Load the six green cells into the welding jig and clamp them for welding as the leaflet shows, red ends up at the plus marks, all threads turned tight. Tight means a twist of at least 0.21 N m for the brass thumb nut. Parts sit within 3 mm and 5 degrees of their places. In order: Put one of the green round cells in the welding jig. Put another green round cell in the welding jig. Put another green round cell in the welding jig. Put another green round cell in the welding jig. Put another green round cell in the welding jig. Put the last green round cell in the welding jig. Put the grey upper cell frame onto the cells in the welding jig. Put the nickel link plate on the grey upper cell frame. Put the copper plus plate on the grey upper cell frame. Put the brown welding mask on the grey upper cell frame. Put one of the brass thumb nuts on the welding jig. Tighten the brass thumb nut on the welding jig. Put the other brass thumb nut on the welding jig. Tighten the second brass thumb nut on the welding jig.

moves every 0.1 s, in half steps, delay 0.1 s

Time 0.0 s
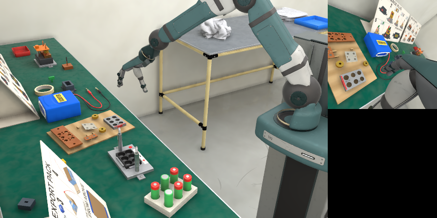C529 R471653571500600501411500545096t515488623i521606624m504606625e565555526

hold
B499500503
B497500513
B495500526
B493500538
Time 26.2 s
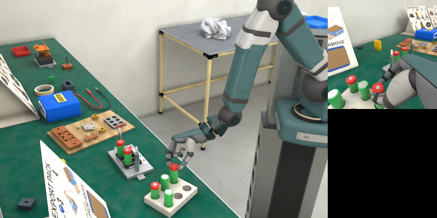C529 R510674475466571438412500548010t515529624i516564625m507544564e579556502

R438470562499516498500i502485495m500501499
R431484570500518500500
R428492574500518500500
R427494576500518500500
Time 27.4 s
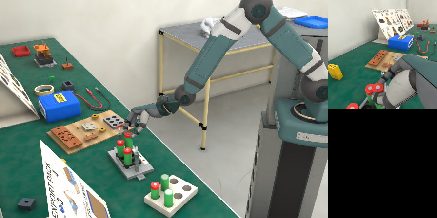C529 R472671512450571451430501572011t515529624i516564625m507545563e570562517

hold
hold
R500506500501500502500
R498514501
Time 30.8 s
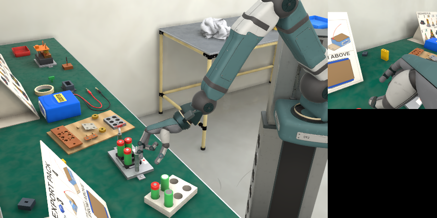C529 R492664466473577442409499541024t515520624i515574625m507544574e582554502

R521534446501488497500
R509538477
R503524494
hold
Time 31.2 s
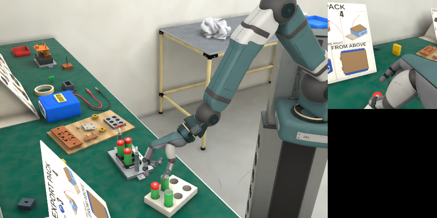C529 R496671457479578441406500534024t515520624i515574625m507544574e579557497

R502500499
hold
R499502498t501501500i500499500
R499514498
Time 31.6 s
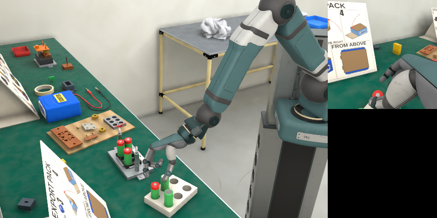C529 R497671456479578441406500534024t515520624i515574625m507544574e578557496

R500528500t500501500
R500534500t500505499i500495499m500500499
R498532501t500505500i500495500m499500500
R500520500
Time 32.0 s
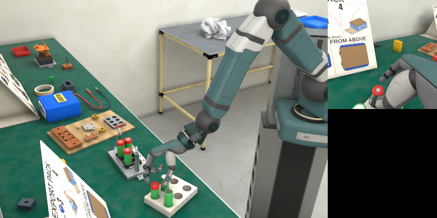C529 R497677456479578440406500534020t515522624i515571625m507544574e575560495

Rt500503500i500497500
R500500500t500504500i500495500
hold
Rt500504500i500496500
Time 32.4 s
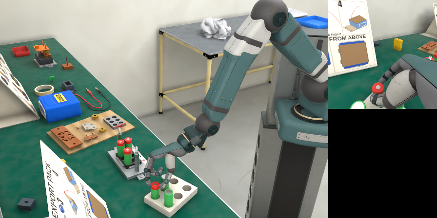C529 R496679456479577440406500534013t516527624i516567625m506543574e573562494

Rt500502499i500497499
R500498500t500508498i501492498m501500498
R500482500t501513496i502486495m501500497
R500462500t501514496i502486496
R502438499t502515496i502485496m500500497
